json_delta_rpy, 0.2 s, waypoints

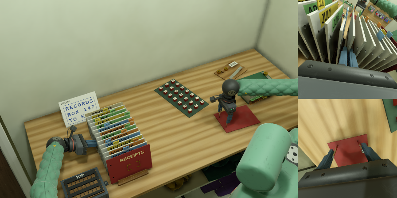R 513 -456 65, 0 0 -100, 92 -40 0, 83. L 809 179 102, -35 -87 -33, -93 29 21, 5. Base. Camera -101 680 1388, 52 -49 -70, -68 -73 -1

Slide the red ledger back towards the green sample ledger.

{"right": {"position": {"x": 0.0, "y": 0.1, "z": -2.5}, "rotation": {"roll": -0.3, "pitch": 0.1, "yaw": 0.0}, "grip": 0.67}, "left": {"position": {"x": 0.4, "y": 0.0, "z": 0.6}, "rotation": {"roll": -0.1, "pitch": -0.1, "yaw": 0.1}, "grip": 0.00}, "base": {"forward": 0.1, "left": 0.1, "turn_left": 0.0}}
